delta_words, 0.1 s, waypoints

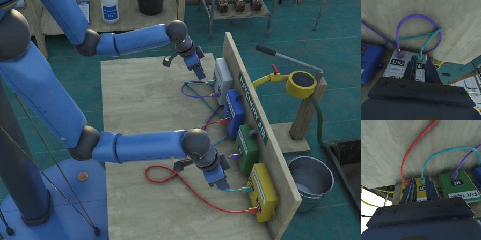R 169 946 602, 43 90 8, -17 0 99, 25. L 121 958 1096, 45 89 8, -17 0 99, 25. Base. Camera 1864, 3 75 66, 100 -5 0

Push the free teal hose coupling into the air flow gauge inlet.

R right 0 tipaway 0 L left 33 up 12 near 5 tipaway 0 open 20 B500500500
